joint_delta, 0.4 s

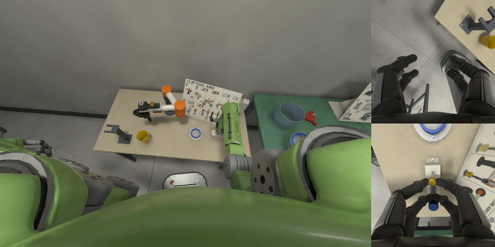R joints 13 -25 64 48 33 -105 30, 438 -278 851, 0 0 -100, 98 -18 0, 10, tips 19 -14 146, 18 12 146, -18 5 146, -18 -6 146. L joints 66 -1 82 37 105 165 155, 267 616 1119, 0 0 -100, 44 -90 0, 65, tips 18 40 146, 18 -40 146, -18 -40 146, -18 40 146. Torso joints 829. Base. Camera 96 -4 1655, 45 -4 -89, -9 -100 0

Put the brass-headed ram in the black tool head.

R500466573516540420540490t500511495i500484493m500485492r500515492 L500500500500500500500501t500500500i500500500m500499500r500501500 B500500500
